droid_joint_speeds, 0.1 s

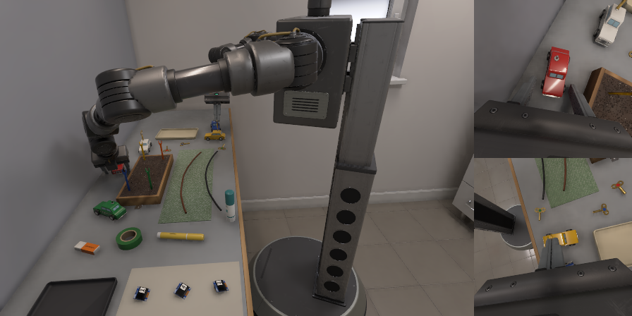R joints 83 41 -94 108 -61 12 -129, 464 -152 95, -14 48 -87, 96 29 0, 0. L joints 84 34 -117 68 -26 13 -99, 697 250 20, 36 -45 -82, -78 -62 0, 64. Torso joints 748. Base. Camera -34 904 520, 32 -82 -48, -94 -34 -3

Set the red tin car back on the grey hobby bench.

[0.00, 0.00, 0.00, 0.00, 0.00, 0.00, 0.00, 1.00, 0.00, 0.00, 0.00, 0.00, 0.00, 0.00, 0.00, 0.42, 0.000, 0.000, 0.000, 0.00]
